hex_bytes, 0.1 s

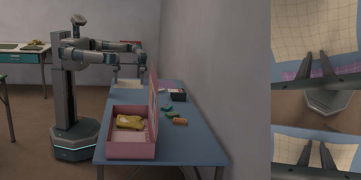R -170 739 2227, 0 100 0, 0 0 100, 26. L 84 739 2226, 0 100 0, 1 0 100, 26. Base. Camera 752, 1 34 94, 100 -3 0

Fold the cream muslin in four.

8008027FB800800800CDE7FF8017FB80E802800CDD800800800
